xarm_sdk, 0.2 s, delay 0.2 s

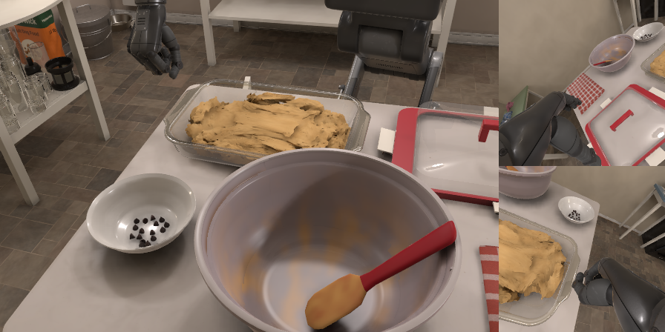R 587 -282 97, -25 21 -94, 96 -2 -26, 0, tips 34 65 102, 20 42 63, 5 40 64, -10 38 59, -22 37 55. L 458 401 319, 0 0 -100, -100 0 0, 96, tips 15 12 123, 21 -106 124, 4 -106 125, -13 -107 122, -28 -104 102. Base. Camera 1280 257 558, -68 -37 -64, -44 90 -6
right.set_servo_cartesian([587.0, -282.4, 96.6, -164.4, -11.6, 85.7])
right.set_gripper_position(0)
right.move_thumb(34.5, 64.6, 102.2)
right.move_index(20.5, 41.8, 63.1)
right.move_middle(5.1, 40.3, 64.3)
right.move_ring(-10.1, 38.0, 58.5)
right.move_little(-22.0, 37.1, 54.7)
left.set_servo_cartesian([458.5, 400.6, 318.7, 179.9, -0.1, -90.0])
left.set_gripper_position(850)
left.move_thumb(15.0, 12.0, 123.1)
left.move_index(21.1, -105.7, 124.2)
left.move_middle(4.0, -106.2, 125.3)
left.move_ring(-12.5, -106.9, 121.5)
left.move_little(-28.1, -104.4, 102.2)
base.move(0.0, 0.0, 0.0)

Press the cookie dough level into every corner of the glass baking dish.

right.set_servo_cartesian([546.7, -194.7, 92.4, -164.4, -11.5, 87.8])
right.move_thumb(34.3, 65.2, 101.7)
right.move_index(20.5, 41.8, 63.2)
right.move_ring(-10.3, 38.1, 58.4)
right.move_little(-21.8, 37.1, 54.7)
left.set_servo_cartesian([458.4, 400.7, 318.7, 179.9, -0.1, -90.0])
base.move(0.1, -0.2, 0.0)
